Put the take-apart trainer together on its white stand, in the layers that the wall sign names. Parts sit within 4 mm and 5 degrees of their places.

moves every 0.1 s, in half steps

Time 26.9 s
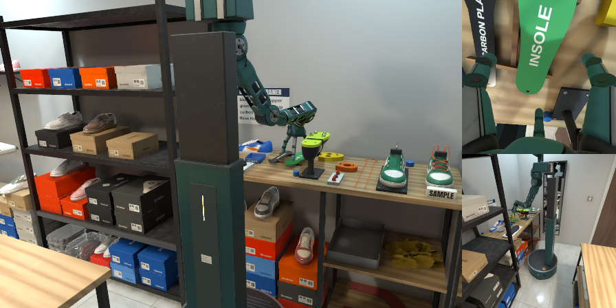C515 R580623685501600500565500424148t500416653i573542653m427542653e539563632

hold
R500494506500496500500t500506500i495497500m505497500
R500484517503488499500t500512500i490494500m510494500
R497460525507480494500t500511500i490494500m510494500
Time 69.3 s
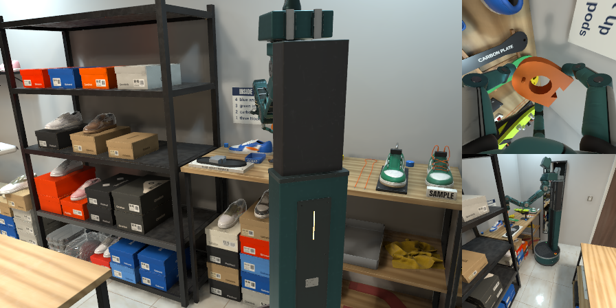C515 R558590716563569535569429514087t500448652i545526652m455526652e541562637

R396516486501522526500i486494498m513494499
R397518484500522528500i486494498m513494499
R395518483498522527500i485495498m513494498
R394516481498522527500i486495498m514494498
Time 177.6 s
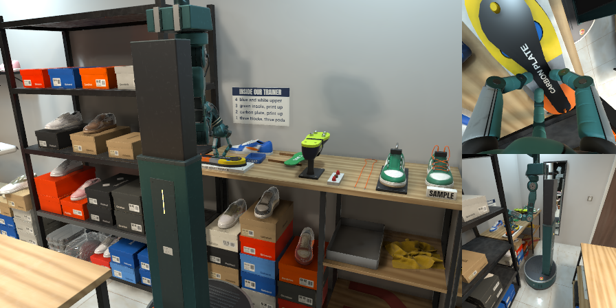C515 R482623692495600492400495494032t500479651i525515654m481511652e463583633

Rt500486501i505503499m489506501
Rt500485501i507504499m487507501
Rt500487501i507504500m488507501
Rt500491500m491505500
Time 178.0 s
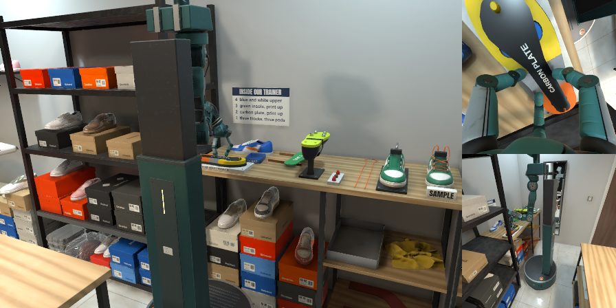C515 R482622692495600492400495494054t500465652i531518653m470517652e463583633

Rt500494500m493504500
hold
R500498500
R500492500
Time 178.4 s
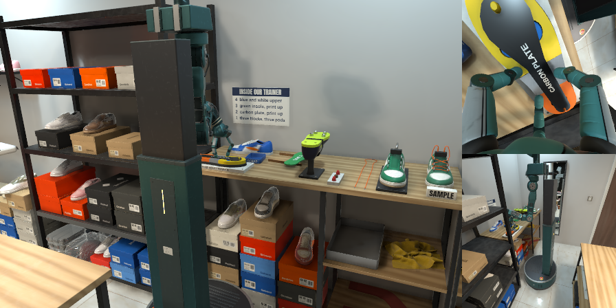C515 R482622692495600492400495494063t500459652i532519653m464521652e463583633

R500486500t500502500m502499500
R500484500t500503500m503498500
R500488500t500503500m504498500
R500494500
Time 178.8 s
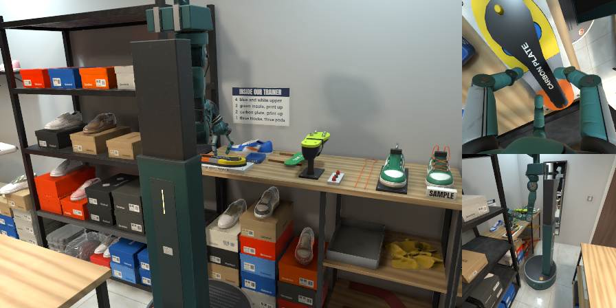C515 R482619692495600492400495494060t500462652i532519653m466520652e463583634

hold
hold
R506492502504508500500t500497500i503502500m497502500
R512484502510516502500t500492500i508504500m492504500
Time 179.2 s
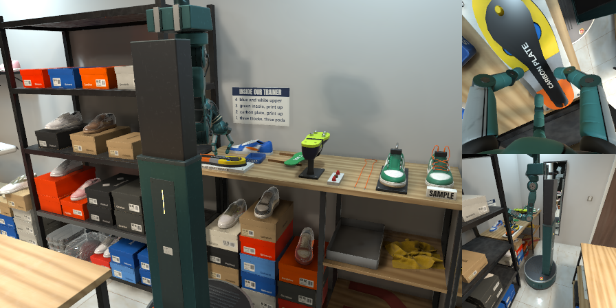C515 R482618693495600493400495496060t500462652i533519653m467519652e463583634

R522482504520528503500t500486500i512507500m488507500
R532484506529540503500t500484500i515508500m486508500
R538484508533546504500t500483500i516509500m485509500
R541484511535550505500t500488500m488507500
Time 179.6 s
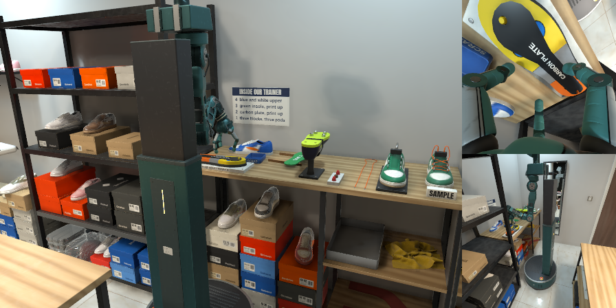C515 R488615694494599514403491522096t500443652i549528653m452528653e464584631

R543486510535550505500m493504500
R545486511534550507500
R545484511533552508500
R543486510533552508500
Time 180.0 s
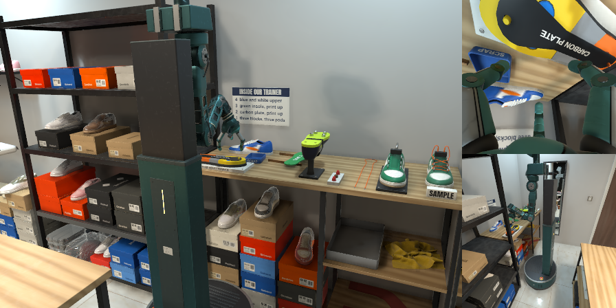C515 R498611698500591541419476553110t500437652i555531653m445532653e465584628

R543488510531552510500
R544488513530552511500
R546488513529552513500
R546488513528552515500
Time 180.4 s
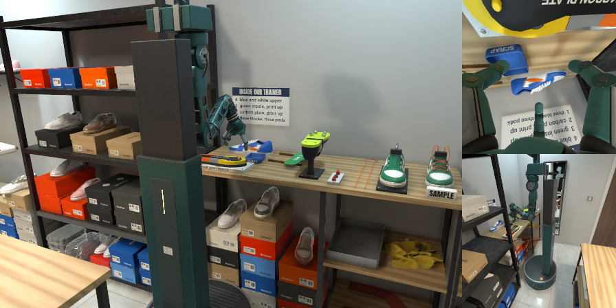C515 R508608701512580559447455572110t500437652i555532653m445532653e466584627

R546490513528554517500
R546490513528554517500
R546488513527552519500
R546488513526552521500
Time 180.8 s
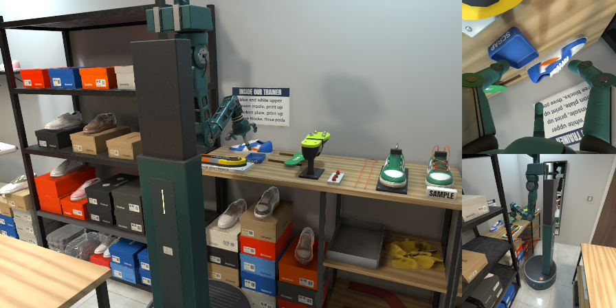C515 R519605704528569567485435574110t500437652i555532653m445532653e468584629

R548488514526552521500
R548486514526552521500
R548482514526552523500
R546480513526552523500
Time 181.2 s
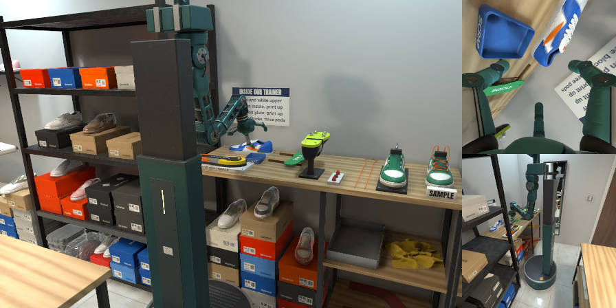C515 R530602707543562566523422558110t500437652i555532653m445532653e473583633

R547480512525552524500
R549478512525552524500
R549476512522552526500
R550476510522552526500
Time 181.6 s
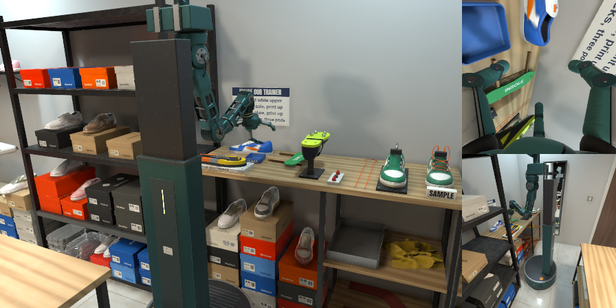C515 R541597709557560557556422527110t500437652i555532653m445532653e479581639

R548474510520552525500
R548474510520552527500
R550472510520552527500
R550470509518552526500
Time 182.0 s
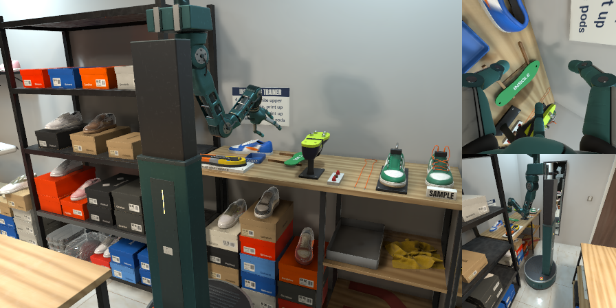C515 R552592711564564542574433490110t500437652i555532653m445532653e488577645

R548468508518552526500
R548468508518554526500
R548468508515554527500
R546466509515554527500
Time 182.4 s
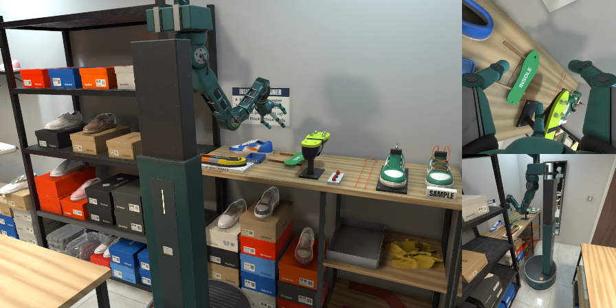C515 R563585712564573524573452452110t500437652i555532653m445532653e498570652

R546466509515554527500
R546466509513554527500
R544464508513554527500
R542464508513554527500
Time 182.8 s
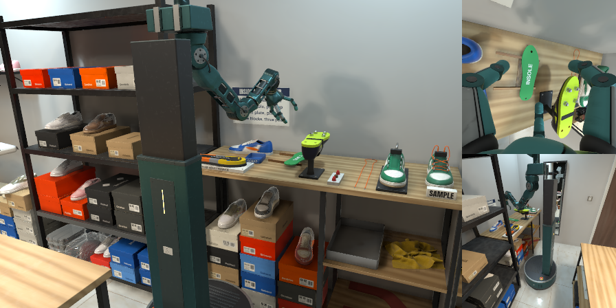C515 R572578714554584508555472421110t500437652i555532653m445532653e508560659

R543464506513554527500
R543464506512554526500
R540464507512554526500
R541466505512556526500
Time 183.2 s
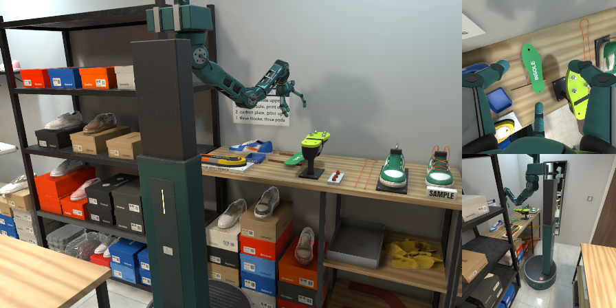C515 R581570715537593497522488403110t500437652i555532653m445532653e518547664

R542466503510556525500
R541464505510556523500
R539464504513556522500
R537466504513554522500
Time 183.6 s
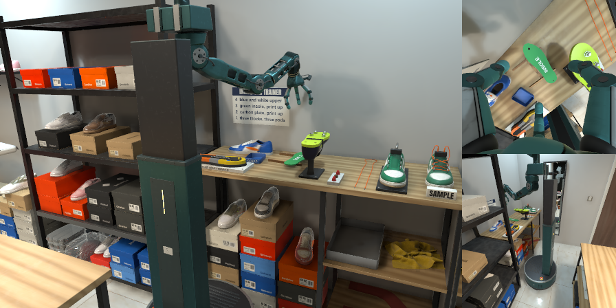C515 R590563716516598494480497402110t500437652i555532653m445532653e527530667

R535468503512550520500
R532470501513546518500
R522480500510534512500
R511488500506520507500
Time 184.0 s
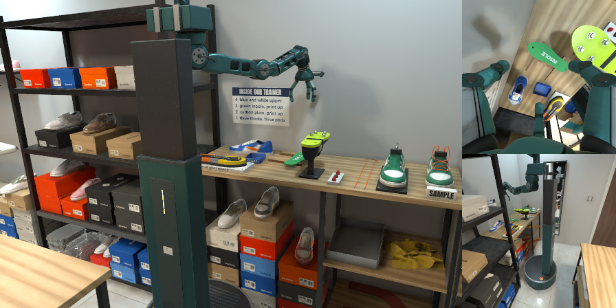C515 R596557716501600499449500414110t500437652i555532653m445532653e533515666

hold
R502498501500502500500
hold
hold
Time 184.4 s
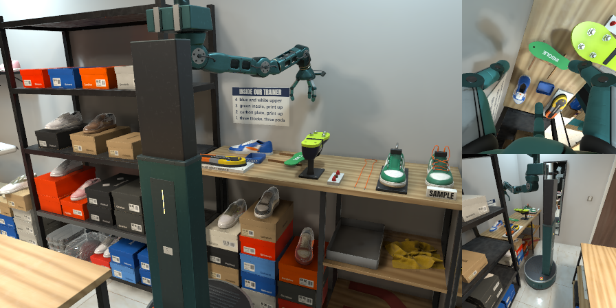C515 R596556716500600500446500416110t500437652i555532653m445532653e533513666

hold
R500504500
R498512499e500516500
R498522499e500528500
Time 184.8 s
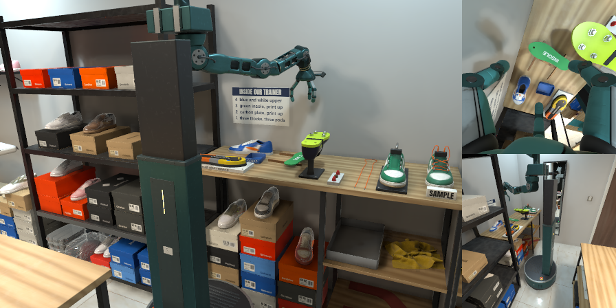C515 R596558716500600500446500416110t500437652i555532653m445532653e533515666

R500532500e500534500
R502536501e500536500
R500544500e500544500
R500550500e498550499
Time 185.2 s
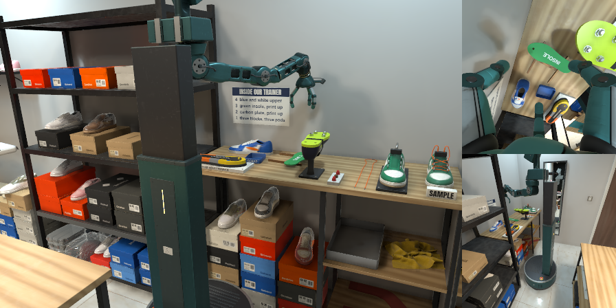C515 R596567716500600500446500416110t500437652i555532653m445532653e533523666

R500558500e498554499
R500552500e498550499
R499546502e500546500
R499542502e500544500
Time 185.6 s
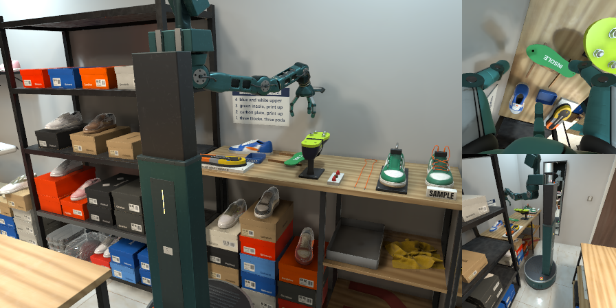C515 R596579716500600500446500416110t500437652i555532653m445532653e533534666

R498546499e500546500
R500542500e500544500
R500542500e500544500
R500544500e500544500
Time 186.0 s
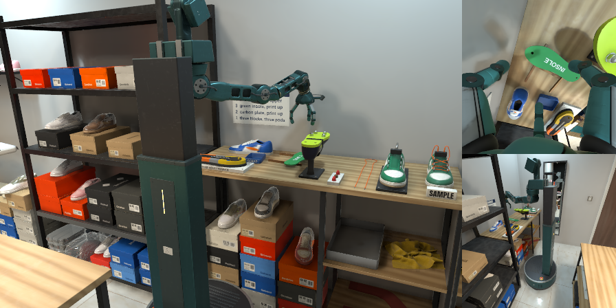C515 R596588716500600500446500416110t500437652i555532653m445532653e533544666

R500546500e500546500
R500544500e500544500
R500544500e500544500
R500544500e500546500
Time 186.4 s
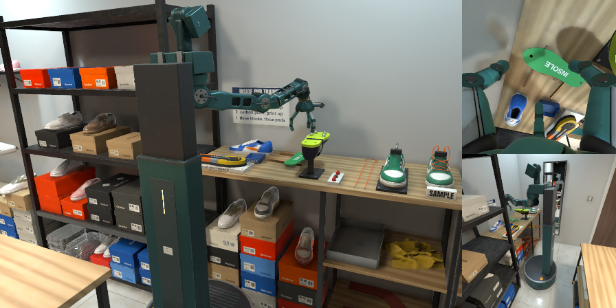C515 R596598716500600500446500416110t500437652i555532653m445532653e533554666

R500542500e500546500
R500544500e500546500
R500546500e500546500
R500544500e500546500
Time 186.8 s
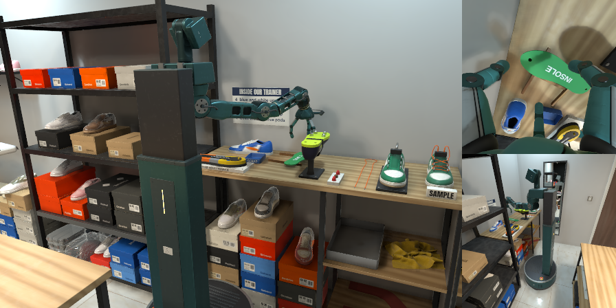C515 R596608716500600500446500416110t500437652i555532653m445532653e533564666

R500544500e500546500
R500544500e500546500
R500544500e500546500
R500542500e500544500
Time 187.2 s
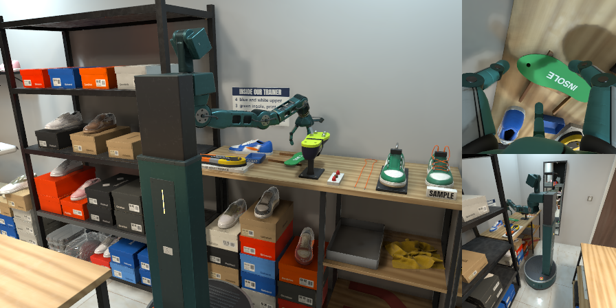C515 R596618716500600500446500416110t500437652i555532653m445532653e533574666

R500538500e500542500
R500530500e500536500
R500520500
R500512500
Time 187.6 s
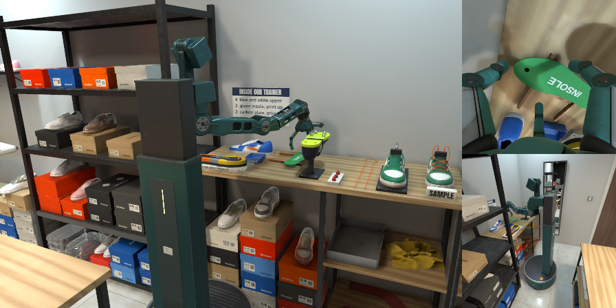C515 R596623716500600500446500416110t500437652i555532653m445532653e533581666

hold
hold
hold
R499512502
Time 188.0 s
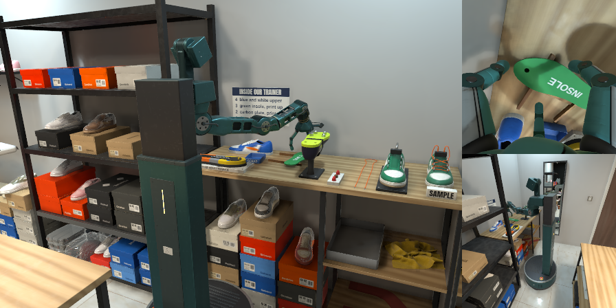C515 R596624716500600500446500416110t500437652i555532653m445532653e533581666

R499522504
R497534503
R499540502
R500534500
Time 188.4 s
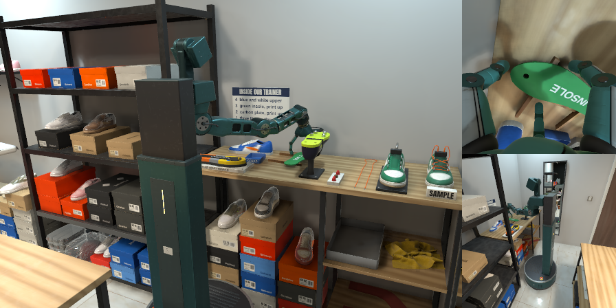C515 R596631717500600500446500416110t500437652i555532653m445532653e532584666

R500522500
R500510500
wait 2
Rt500505500i498499500m502499500
Rt500511500i493496500m507496500
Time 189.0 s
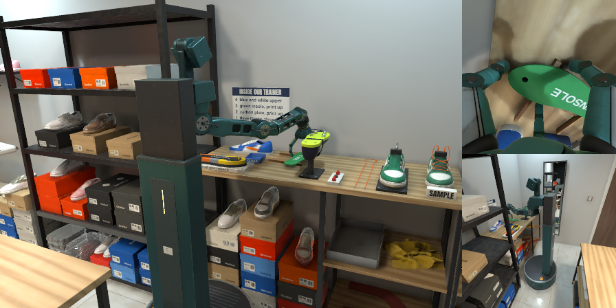C515 R596633717500600500446500416109t500438652i554531653m445532653e532585666

Rt500512500i490494500m510494500
Rt500498500i499500500m501500500
Rt500498500i497498500m503498500
Rt500502500i493496500m507496500
hold
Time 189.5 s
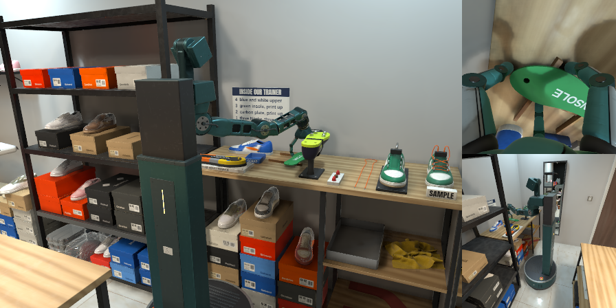C515 R596633717500600500446500416096t500444653i549528653m450529653e532585666

Rt500506500i491495500m509495500
Ri491495499m509495499
hold
Rm509495499
hold
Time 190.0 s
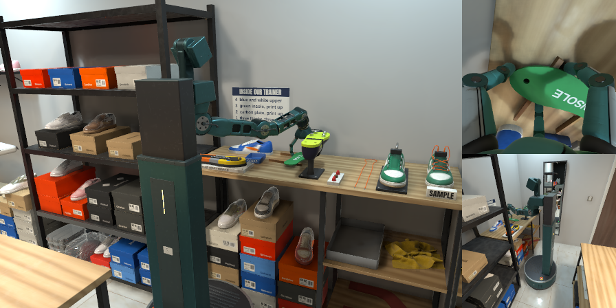C515 R596633717500600500446500416094t500446653i548528652m451528652e532585666

hold
Rm509495500
R500494500
R500484500e500486500
R500474500e500476500
R498468499i492496500m510495500e501468498
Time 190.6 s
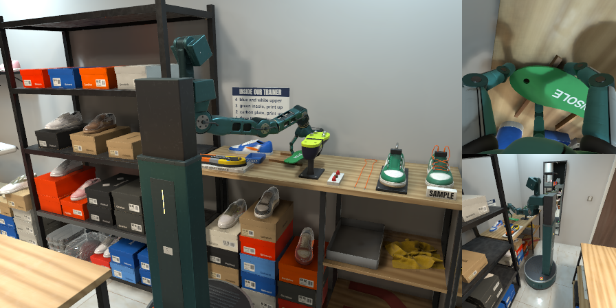C515 R596630717500600500446500416094t500446653i548528652m451528652e532583666

R498464499i492496500m510495500e501462498
R500456500i491496500m510495500e500456500
R500450500i491496500m509495500e502456501
R500452500i491496500e502458501
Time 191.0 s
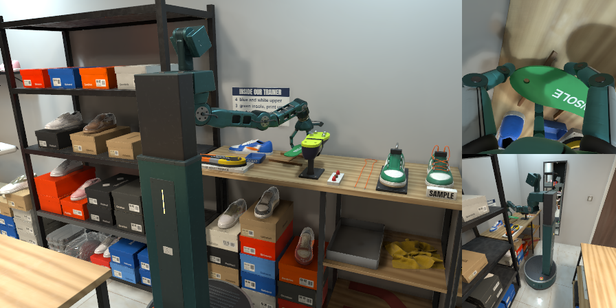C515 R596621717500600500446500416094t500446653i548528653m451528652e532574666

R500458500i491496500e500462500
R498466499i491496500m510495500e500464500
R498464499i491496500m510495500e501462498
R500458500i491496500m510495500e500456500
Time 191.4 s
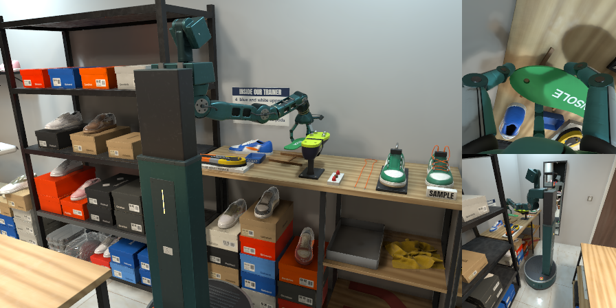C515 R596612717500600500446500416094t500446653i548528653m451528653e532565666

R500454500i491496500m510496500e500454500
R500454500i491496499m510496499e500454500
R500456500i491496499m510496499e500456500
R500460500i491496499m510496499e500458500
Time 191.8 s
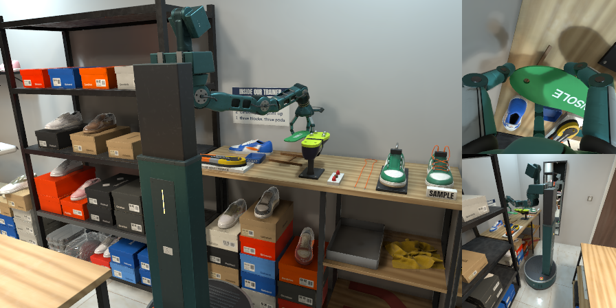C515 R596602717500600500446500416094t500446653i548528653m451528652e532555666

R500458500i491497500m510496500e500458500
R500460500i491497500m510496500e500458500
R500460500i491497500m510496500e500460500
R498462499i490497500m510496500e500462500
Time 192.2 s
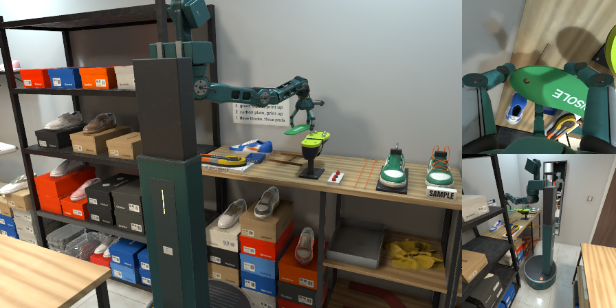C515 R596594717500600500446500416094t500446653i548528653m451528652e532546666

R498458499i490497500m510496500e500458500
R500456500i490497500m510496500e500454500
R500456500i491497500m510496500e500456500
R500458500i491497500m510496500e500458500
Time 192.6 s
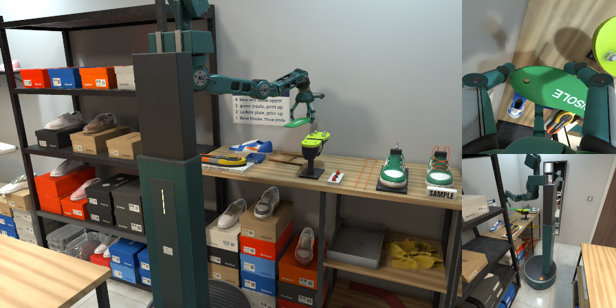C515 R596584717500600500446500416094t500446653i548528653m451528652e532537666

R500462500i490497500m510496500e500460500
R500460500i490497500m510496500e500460500
R500458500i490497500m510496500e500460500
R498462499i490497499m510496500e500462500
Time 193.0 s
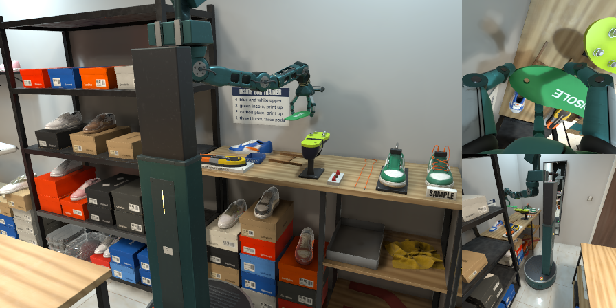C515 R596575717500600500446500416094t500446653i548528653m451528653e532528666

R498460499i490497499m510496500e500460500
R500458500i490497499m510496499e500456500
R500458500i491497500m511496500e500456500
R500456500i491498500m511496500e500456500
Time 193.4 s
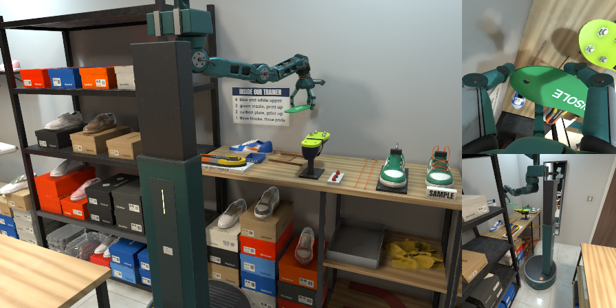C515 R596566717500600500446500416094t500446653i548528653m451528652e532519666

R500456500i490497500m510496500e500456500
R500458500i490497499m510496499e500458500
R498464499i490497499m510496499e500462500
R498470499i490497499m510496499e498462499
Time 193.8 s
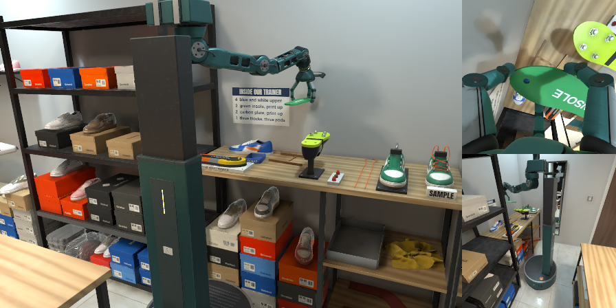C515 R596557717500600500446500416094t500446653i548528653m451528652e532510666

R500478500i490497500m510497500e500470500
R500486500i490498500m510497500e500484500
Ri490498500m510497500
Ri490498500m511496500
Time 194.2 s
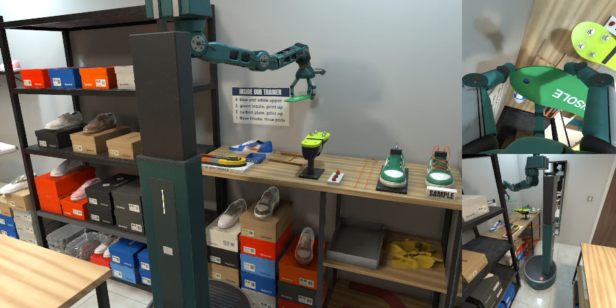C515 R596554717500600500446500416094t500446653i548528653m451528652e532507666

Ri490498500m511496500
Ri490497500m511496500
Ri490497500m511496500
R498498499500498500500i490497500m511497500
R494502500498492499500i490497500m511497500
R488510498493486495500i490497499m511497499
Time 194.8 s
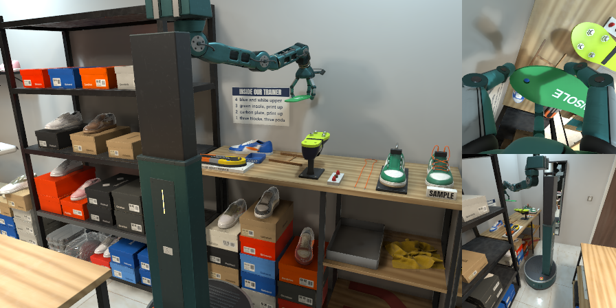C515 R596554717500600499448500415094t500446653i548528653m451528653e532507666

R478520496486472491500i490498499m511497500
R467532492482458487500i490498499m511497500
R460538491479450483500i490498500m510497500
R457540488477448483500i490498500m511497500
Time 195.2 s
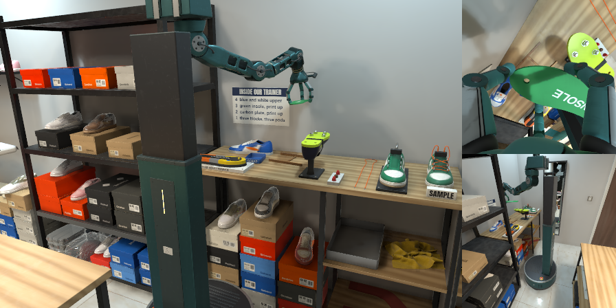C515 R590561715512599489474492404094t500446653i548528653m451528653e526519667

R457538488475446482500i490498500m511496500
R457538488476446484500i490498499m511496499
R457540488476446484500i489498499m511497499
R458540486477446483500t500503500i489498500m511497500
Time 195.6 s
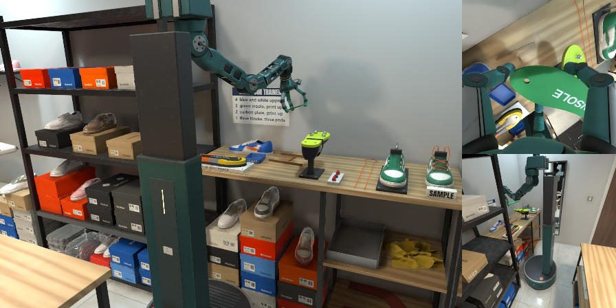C515 R581569712532593480512476404094t500446653i548528652m451528652e517534666

R457540488477446483500i490498500m510497500
R457538488476446484500i490498500m510497500
R456538485476446484500i490498500m511497500
R456538485476446484500i490498500m511497500
